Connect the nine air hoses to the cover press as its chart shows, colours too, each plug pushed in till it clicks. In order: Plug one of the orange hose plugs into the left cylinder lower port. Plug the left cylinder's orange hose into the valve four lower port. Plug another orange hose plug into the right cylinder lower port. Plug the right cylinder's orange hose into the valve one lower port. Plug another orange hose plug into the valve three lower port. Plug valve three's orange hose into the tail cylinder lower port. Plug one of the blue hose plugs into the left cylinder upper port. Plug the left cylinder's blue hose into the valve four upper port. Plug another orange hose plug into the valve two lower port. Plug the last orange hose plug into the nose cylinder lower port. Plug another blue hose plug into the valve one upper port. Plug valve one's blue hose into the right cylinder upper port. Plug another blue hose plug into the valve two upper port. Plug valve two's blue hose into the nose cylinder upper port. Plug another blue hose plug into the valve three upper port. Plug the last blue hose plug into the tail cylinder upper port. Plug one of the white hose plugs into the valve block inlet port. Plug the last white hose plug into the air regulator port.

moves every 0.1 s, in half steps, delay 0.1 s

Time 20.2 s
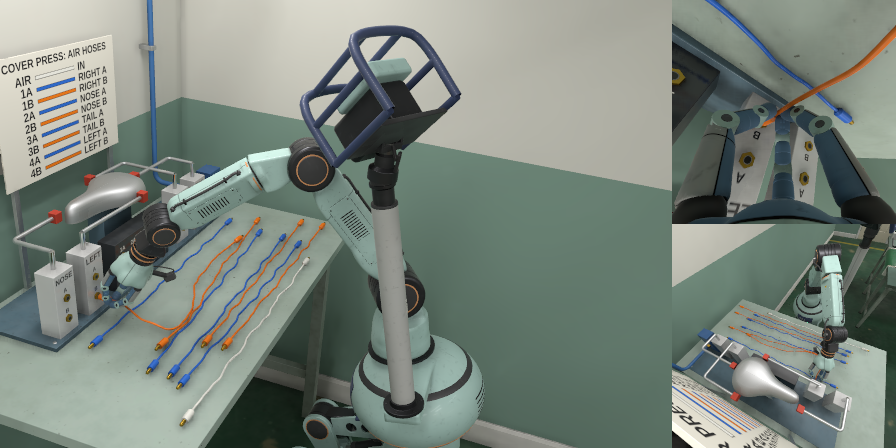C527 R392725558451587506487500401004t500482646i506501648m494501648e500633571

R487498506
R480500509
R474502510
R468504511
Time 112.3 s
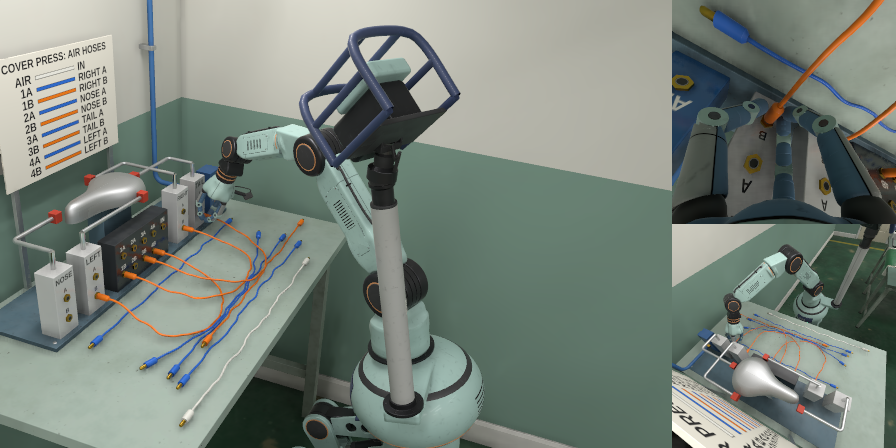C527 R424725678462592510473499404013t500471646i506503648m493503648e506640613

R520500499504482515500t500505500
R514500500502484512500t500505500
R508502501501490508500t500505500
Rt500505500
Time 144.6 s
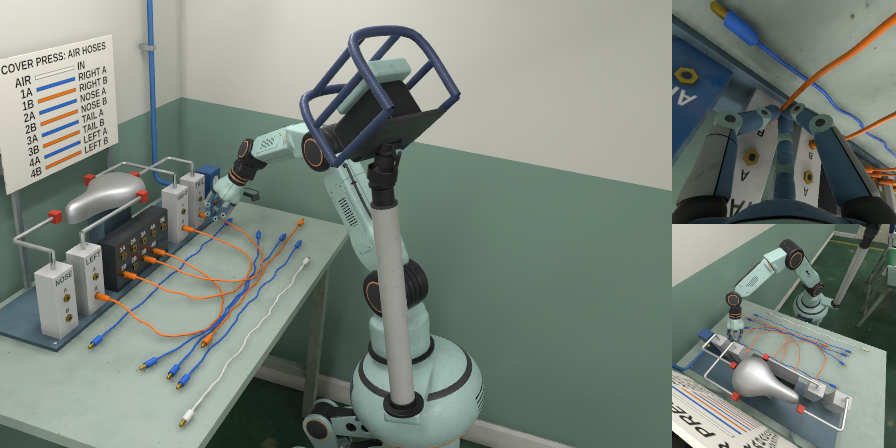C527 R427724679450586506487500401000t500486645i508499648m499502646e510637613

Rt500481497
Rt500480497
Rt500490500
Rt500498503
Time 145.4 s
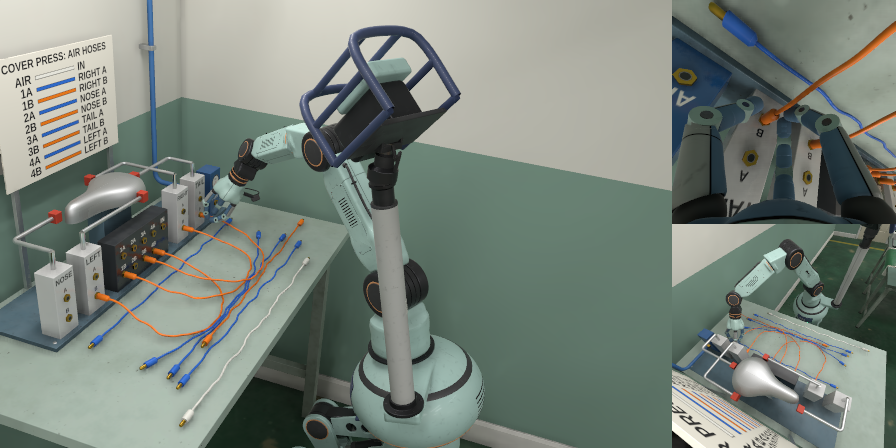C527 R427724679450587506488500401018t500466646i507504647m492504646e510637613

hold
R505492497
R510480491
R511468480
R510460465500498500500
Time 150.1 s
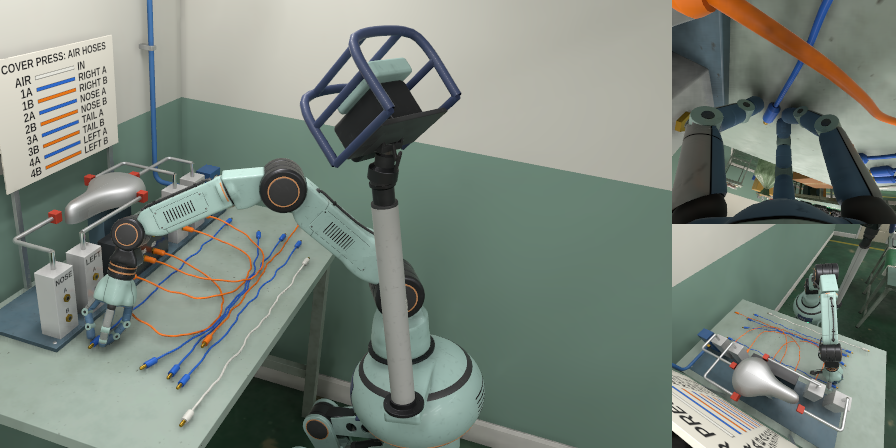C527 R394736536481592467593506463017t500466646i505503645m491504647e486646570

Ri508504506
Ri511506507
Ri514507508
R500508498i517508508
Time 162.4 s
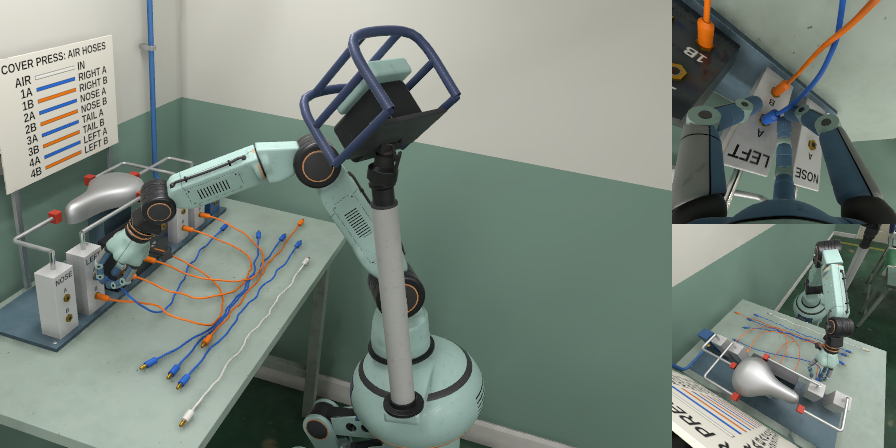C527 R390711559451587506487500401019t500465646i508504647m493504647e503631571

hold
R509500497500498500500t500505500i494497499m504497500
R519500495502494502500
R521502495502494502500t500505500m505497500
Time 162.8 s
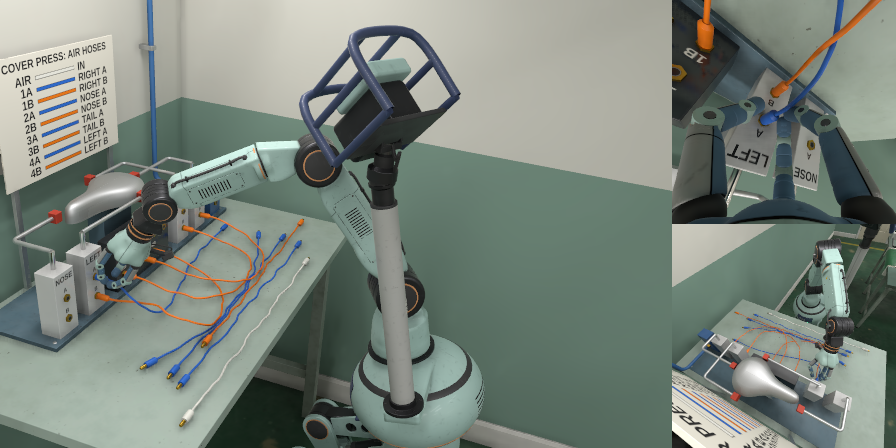C527 R391711559450587506488500401015t500468647i506504647m493504647e503630572

R517506495500494500500t500505500i494497499m507497499
R511512496498494498500t500505500
R508516499500494498500t500505500
R504514501500496500500t500505500
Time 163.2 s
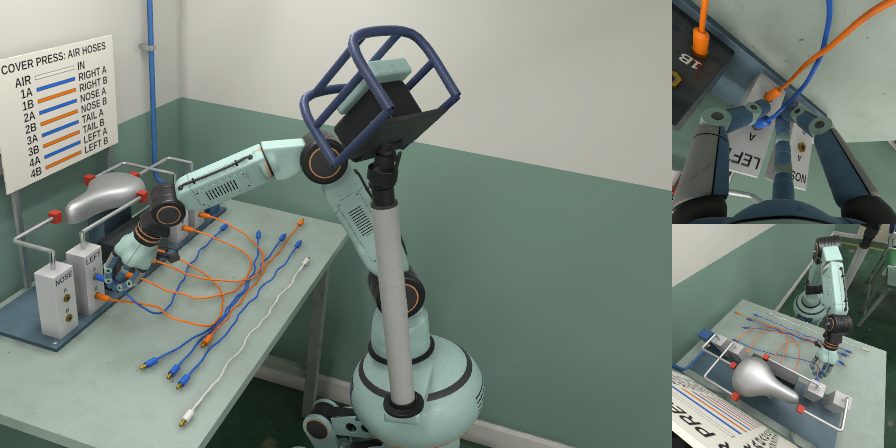C527 R394713558450586503493500400010t500474646i506502649m493502649e506629572

R502508500t500505500
R500504500t500505500
Rt500505500
Rt500505500
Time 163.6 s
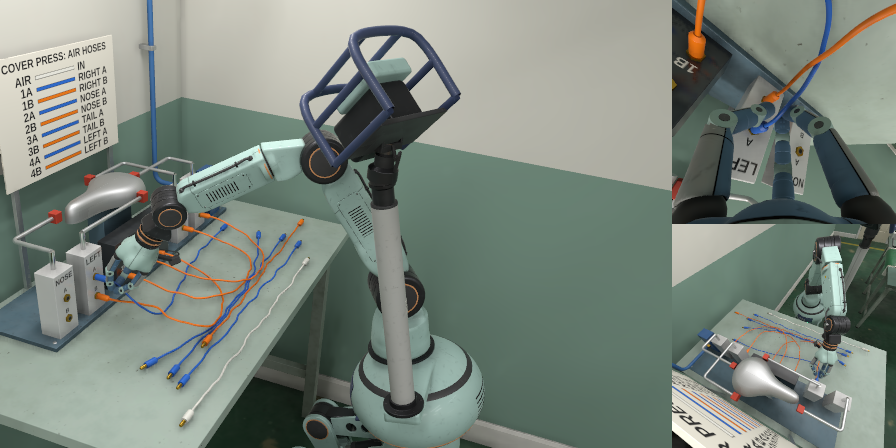C527 R395714558450586503494500400006t500480647i506502649m494501649e506629572

Rt500505500
Rt500505500
Rt500505500
Rt500506500
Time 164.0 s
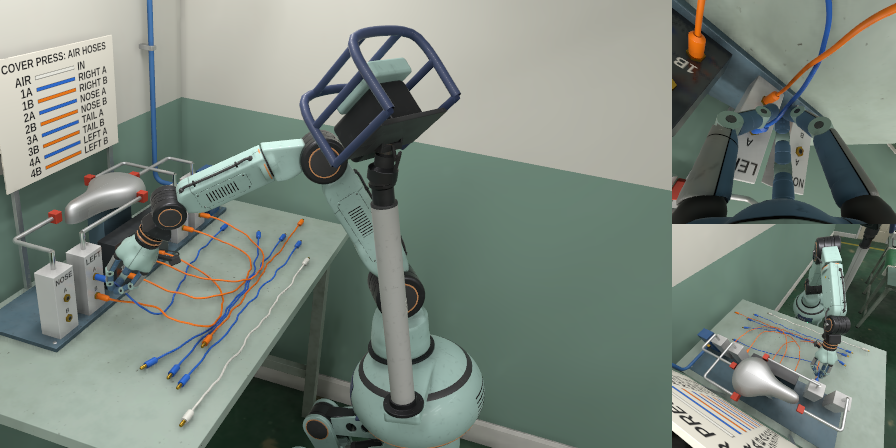C527 R395714558450586503494500400003t500485647i506502649m494501649e506629572

R502500498t500506499
R511498496t500503499i494497497m506498497
R526496492500498500500t500507497i489493494m512495494
R542492491500494498500t500511494i484491489m518492489
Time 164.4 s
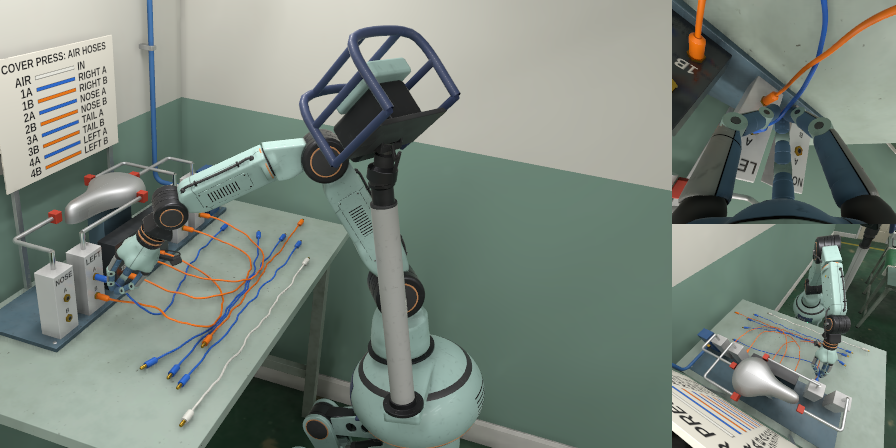C527 R396714557450586503494500400002t500486648i505503649m493501650e507628572

R557484489500490498500t500514493i481489487m522491486
R575470490501484496500
R586454496501480496500
R582446505501480496500
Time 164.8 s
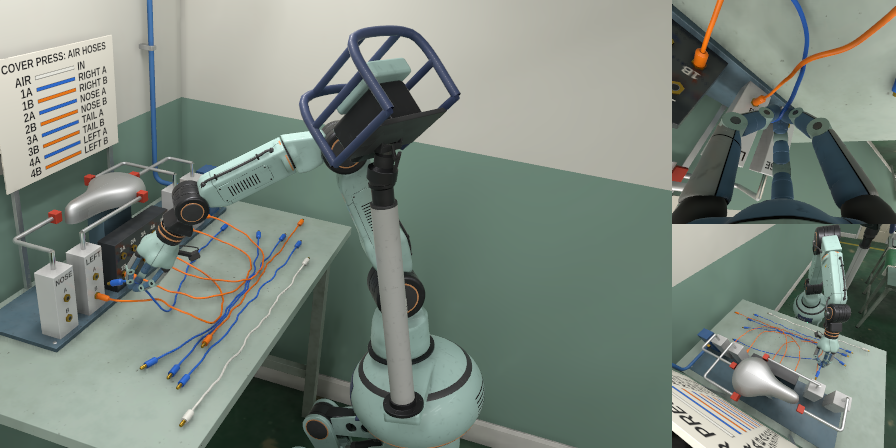C527 R409709555451587498504500400000t500487648i503501648m493499649e517623574

R579440511501478494500
R575438514501478494500
R574440516501480494500
R582454509501480494500
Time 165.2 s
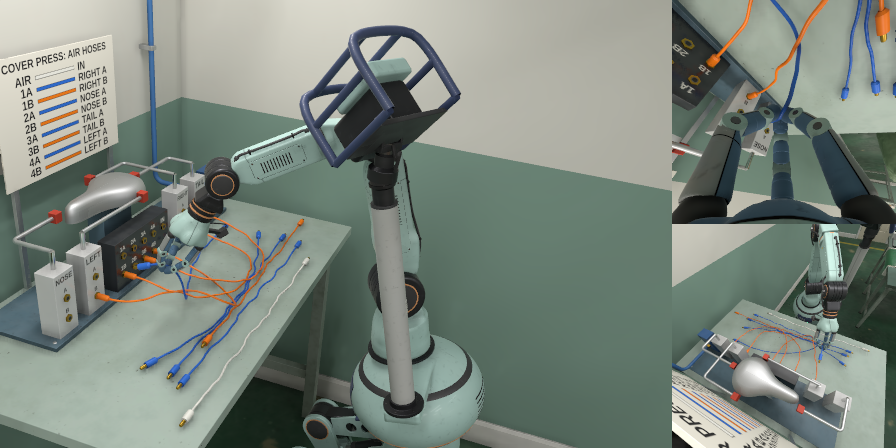C527 R426696558454588491519501402000t500487648i503501648m493499649e535616578

R585474502501480494500
R579514491501488496500
R568552483
R554576482
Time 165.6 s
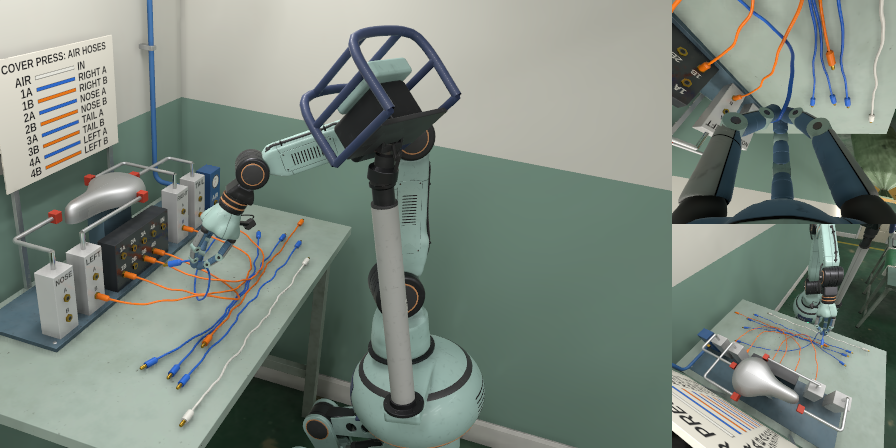C527 R444695557457590487530501405000t500487648i503501648m493499649e552614581

R541586486
R530590491
R521592493
R515582494
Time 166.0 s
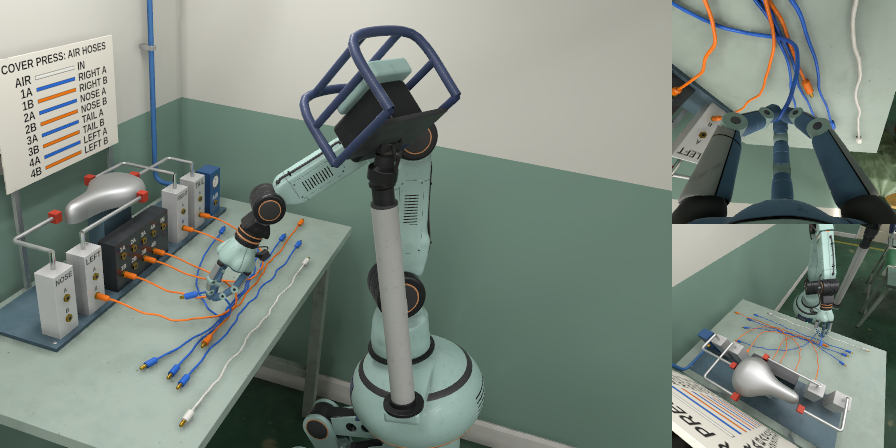C527 R452714555458590487530501405000t500487648i503501648m493499649e553614581

R509568497
R504548499
R502532500
R502516500
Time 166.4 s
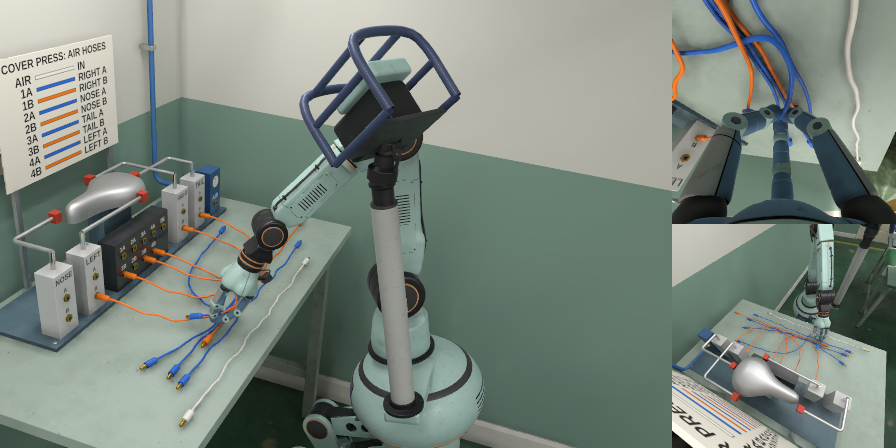C527 R454728554458590487530500405000t500488647i503501648m493499649e545615580

hold
R500500500
hold
Rt500496499i501502500m503504499
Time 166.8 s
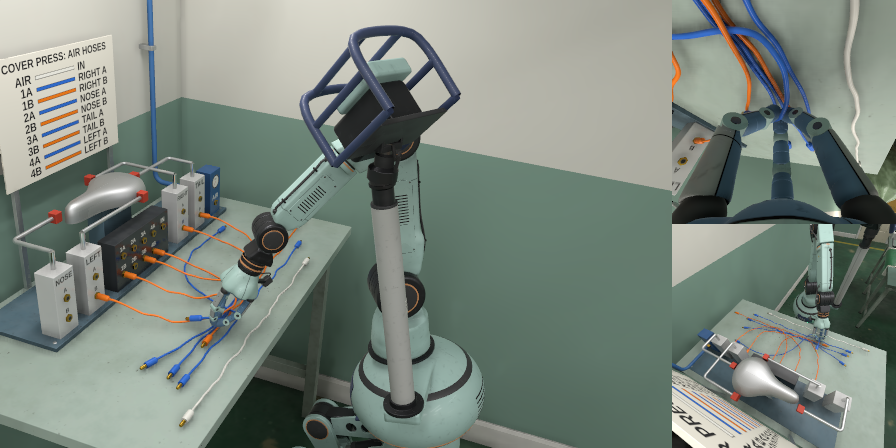C527 R454729554458590487530500405000t500488647i503501648m493499649e543615580

Ri503503500m499506500
hold
Rt500496499i503502500m498504500
Rt500496499i503502500
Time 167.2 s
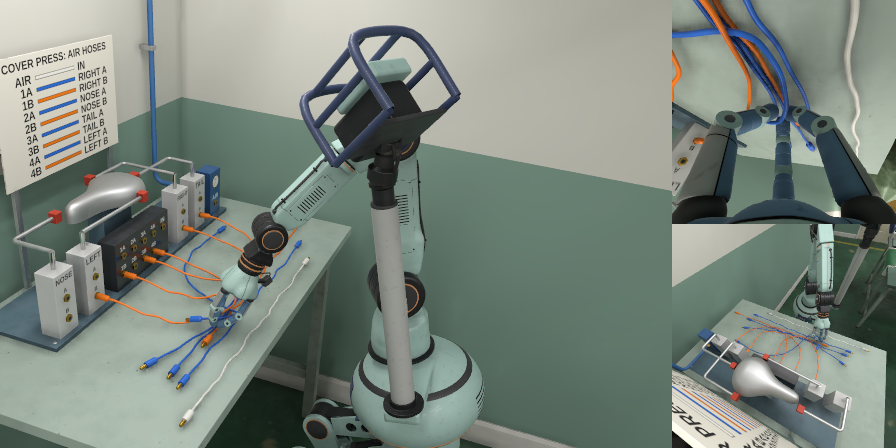C527 R454729554458590487530500405006t500484646i506503648m492504649e543615580

Rt500496499i502501500m500501499
Rt500495500i501501499
Rt500494501i499500499m501500499
Rt500493501i499499499m502499499
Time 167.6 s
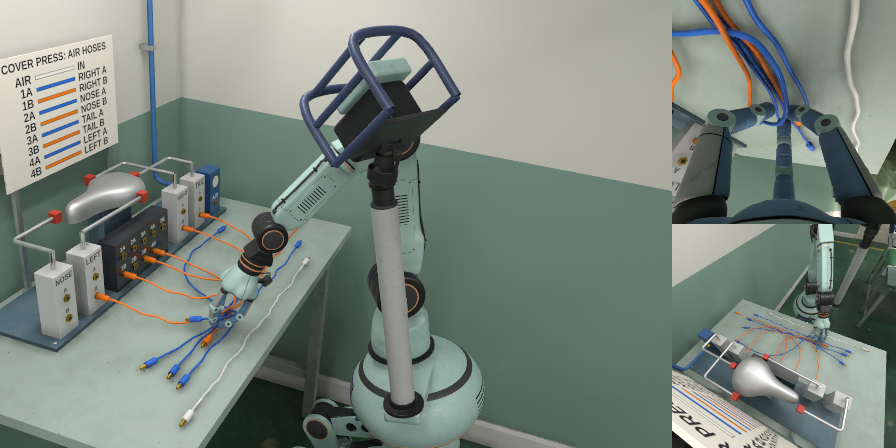C527 R454729554458590487530500405011t500479646i508505648m491505648e543615580

Rt500493500m502499498
Rt500493500
Rt500493500i499500499
hold
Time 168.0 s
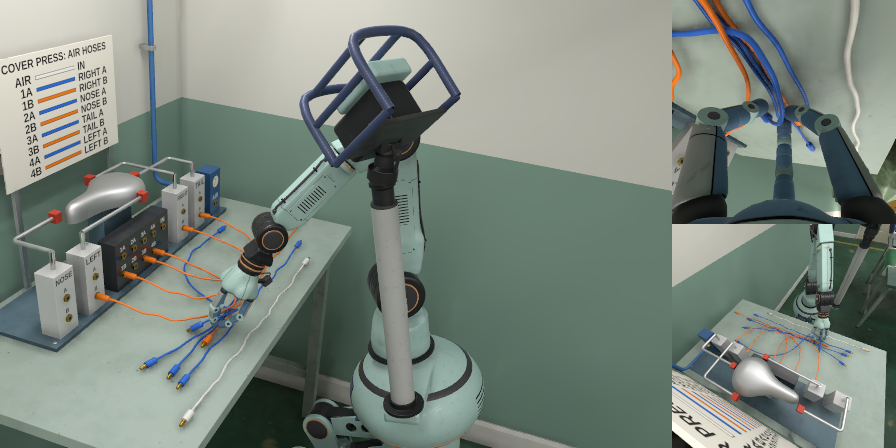C527 R454729554458590487530500405015t500470646i508504647m493504647e543615580

R500500498
R504502490
R505502483
R505490483
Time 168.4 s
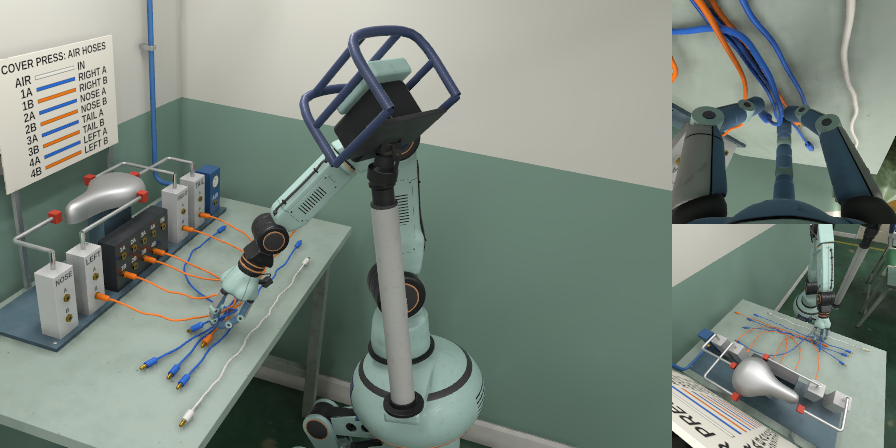C527 R455729553458590487530500405018t500466646i507504647m493504647e543615580

R502478488
R490470496502498498500
R478468500505498495500
R463478504505500495500
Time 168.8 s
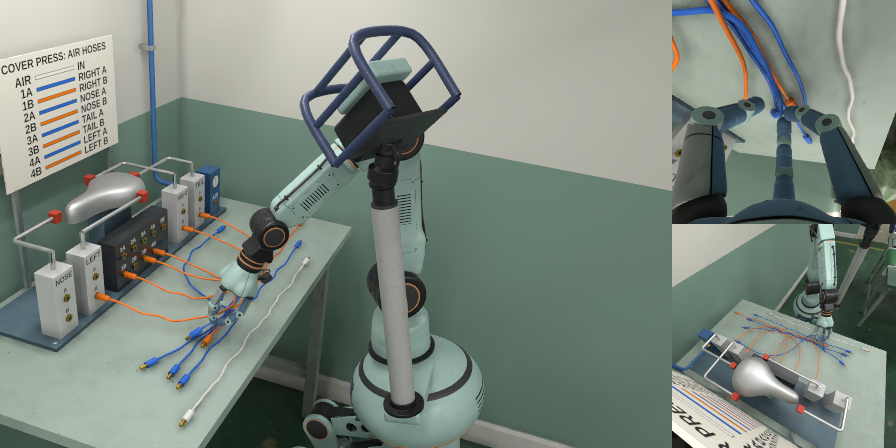C527 R454724551459590488531501405018t500466646i508504647m493504647e545615580

R455488505507500495500
R462496500505500495500
R473500494505500497500
R487500496
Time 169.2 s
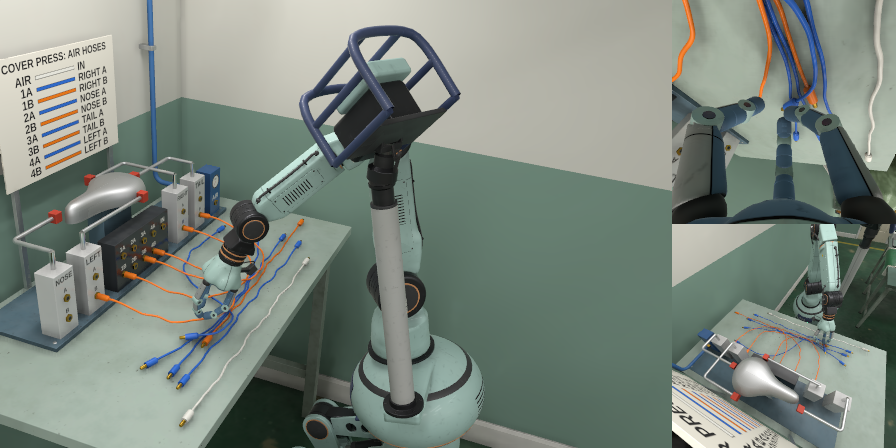C527 R446722551463593492531504405018t500466646i507504647m493504647e539615579

hold
hold
R497502493500508500500
R493504483500518500500
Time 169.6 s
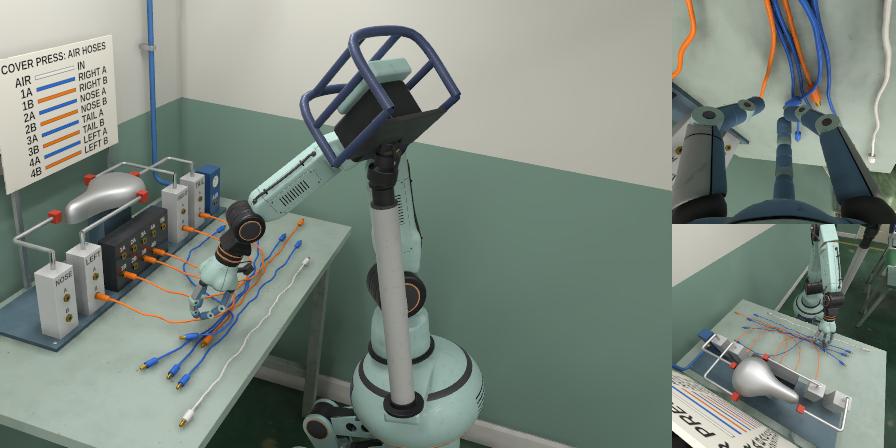C527 R444722551463593493530505405018t500466646i507504647m493504647e537616578

R488506474500526500500
R485510467500534502500
R487518469500538502500
R488526474500536500500
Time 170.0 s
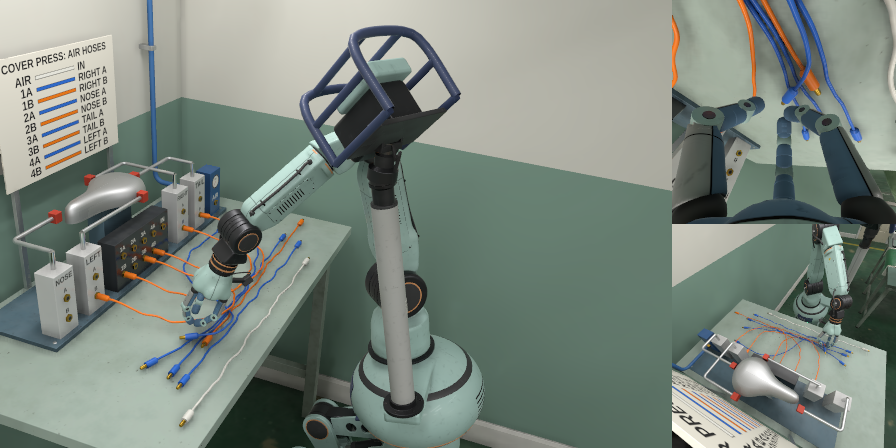C527 R442724545462592501509505401018t500466646i507504647m493504647e532617576

R492532485498524500500
R498536498498510500500
R502524512500504500500
R501510520
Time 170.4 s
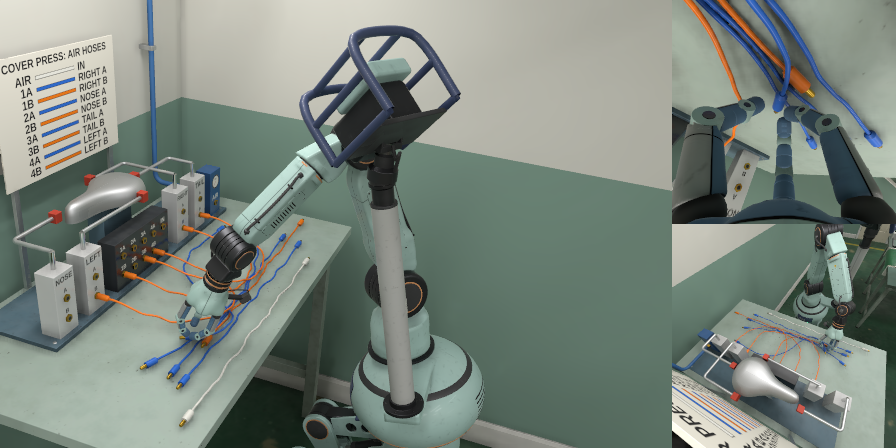C527 R441731543463593506494505400018t500466646i507504647m493504647e525619573

R499506518
R499510508
R500512502
R500512500
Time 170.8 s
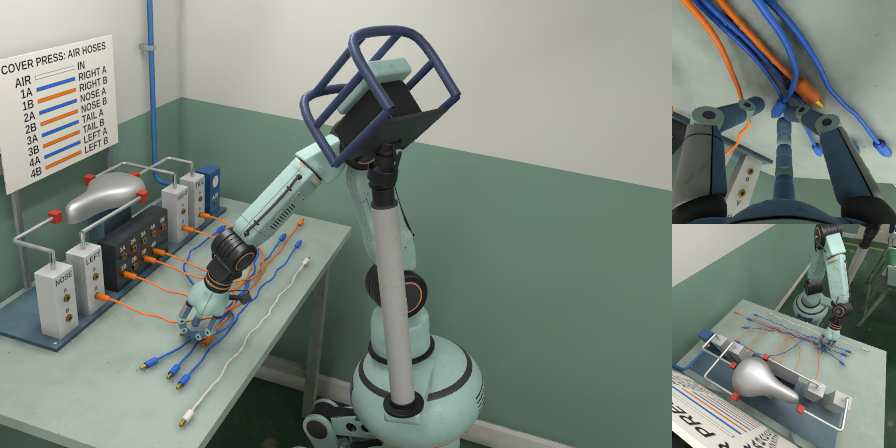C527 R441733545463593507494505400018t500466646i507504647m493504647e524619573

R500508500
hold
hold
hold
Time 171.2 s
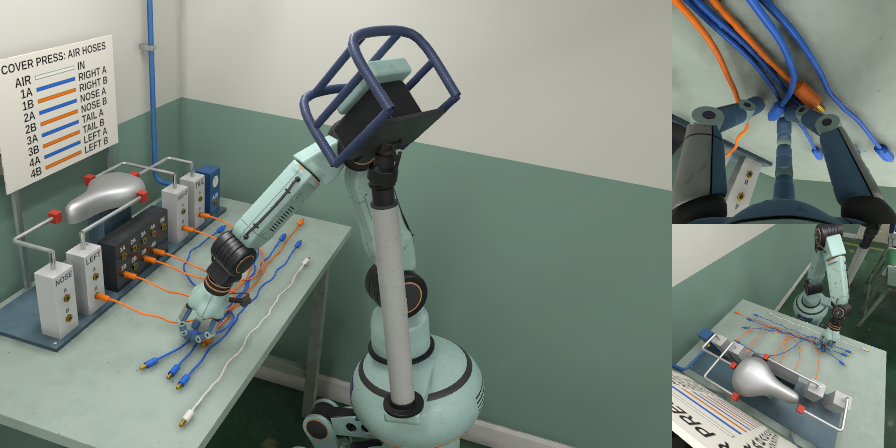C527 R441734546463593507494505400018t500466646i507504647m493504647e523620572

hold
R500502500t500504500i496498500m504498500
hold
R500502500t500504500
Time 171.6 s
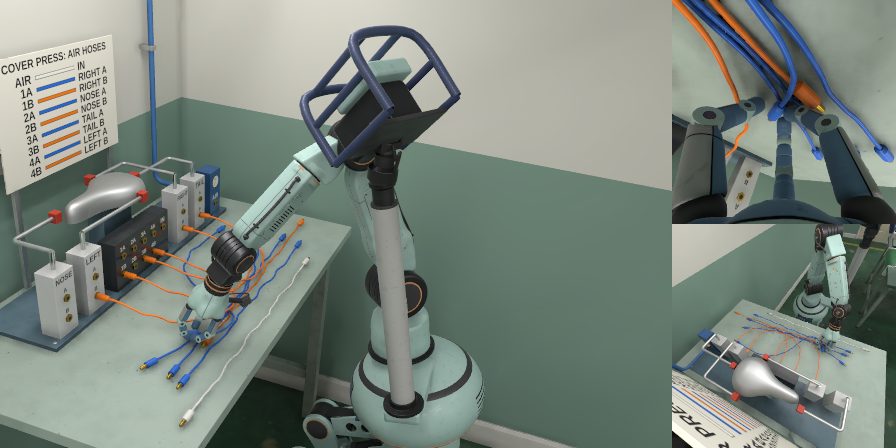C527 R441734546463593507494505400016t500468646i507504647m493504647e523620572

Rt500504500i494497499m506497499
R500502502t500504500i494497499m507497499
Rt500504500
Rt500504500
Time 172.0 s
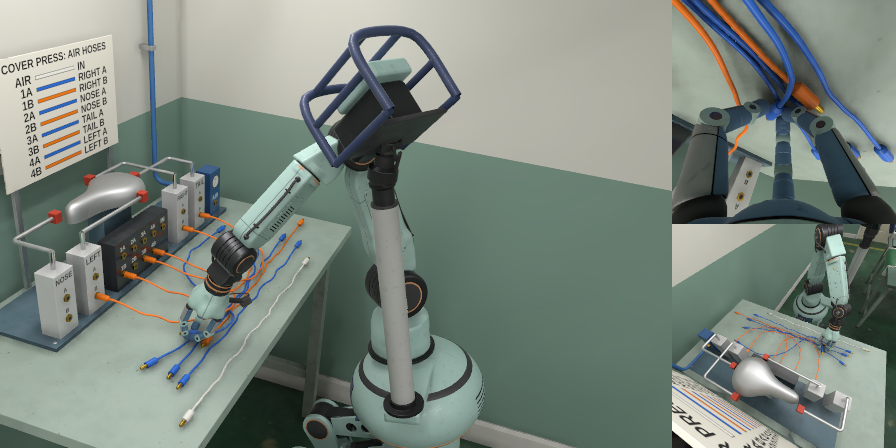C527 R441734546463593507494505400011t500473646i505502648m493502649e523620572

Rt500501500i495498497m508497496
Rt500511496i482490488m521490486
Rt500521491i470483476m533483474
Rt500528485i463480465m539480463
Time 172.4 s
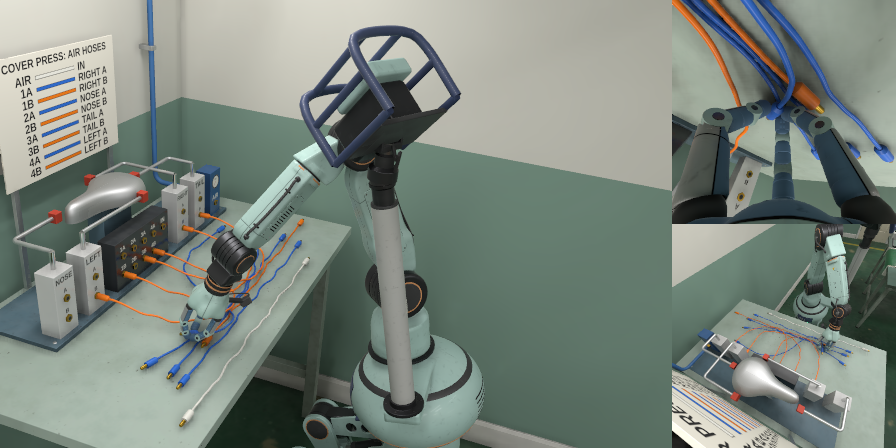C527 R441734546463593507494505400008t500475646i505501648m494501649e523620572

Rt500526486m538481464
hold
R500498500
R500488500
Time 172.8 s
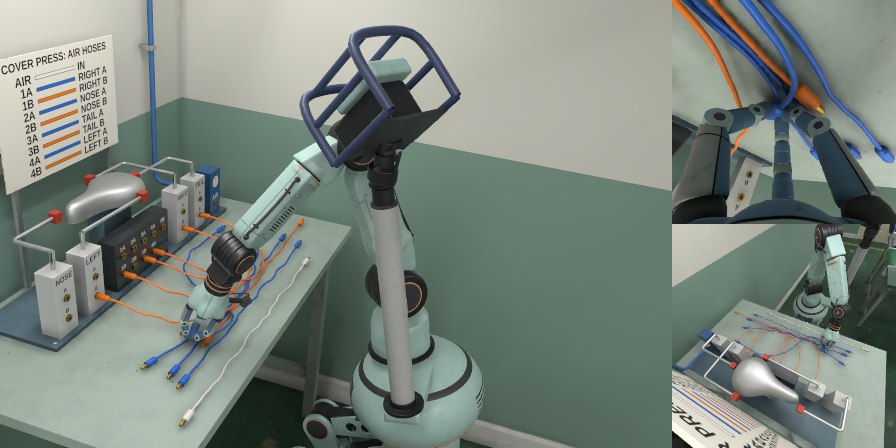C527 R441734546463593507494505400005t500478645i504501648m494500649e523620572

R500474498500498500500
R501458492500490500500
R501450482498482500500
R500442465498474500500
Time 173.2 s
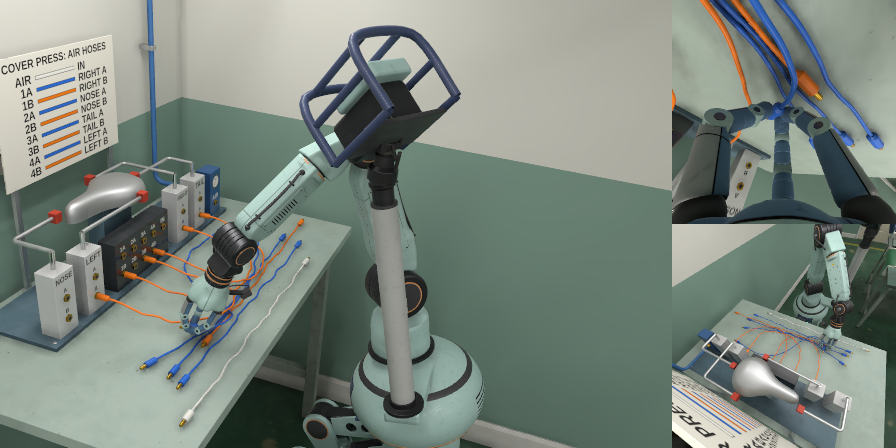C527 R441727544462593505499505400005t500478645i504501648m494500649e526619574

R502438452498470500500
R502442439498468500500
R501450431498466500500
R502456427498466500500
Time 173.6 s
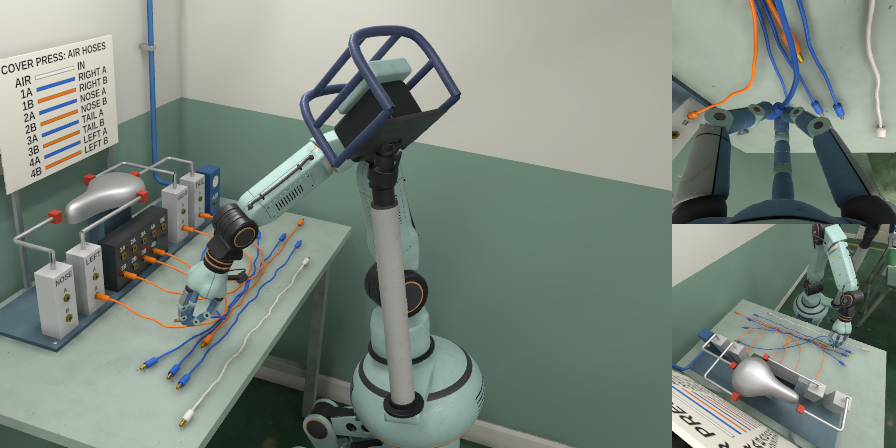C527 R441715533463593495522503402005t500478645i504501648m494500649e532617576

R502464425496468499500
R503468421496468499500
R501474419498468500500
R501478419498468500500
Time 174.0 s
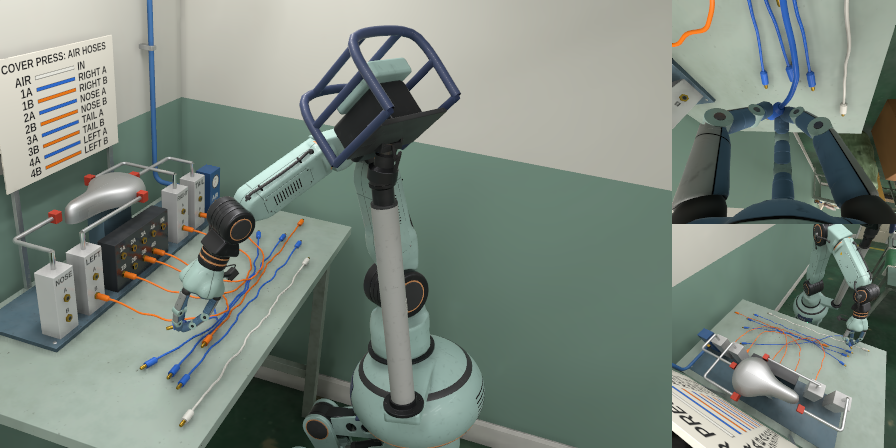C527 R442706516465593485545502411005t500478645i504501648m494500649e530617574

R501480417496466499500
R501484417496466497500
R501488417498470498500
R501494429498482500500
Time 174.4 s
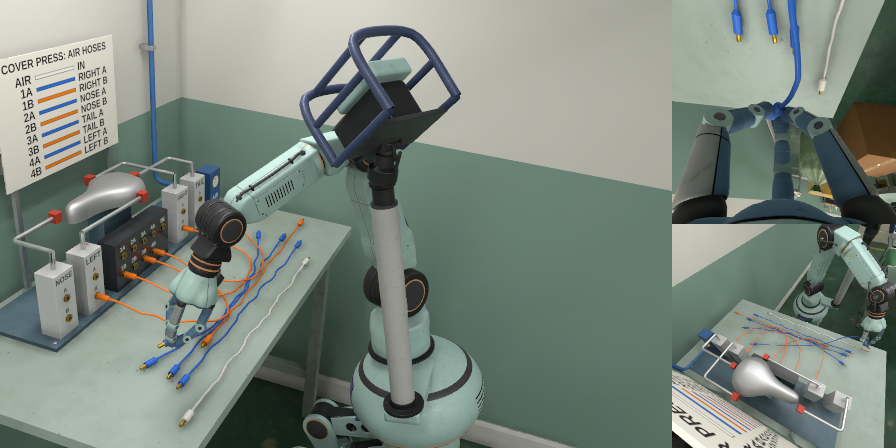C527 R443703497471593476566500425005t500478645i504501648m494500649e525619568

R503496444498492500500
R502496464
R500498478
R500500490
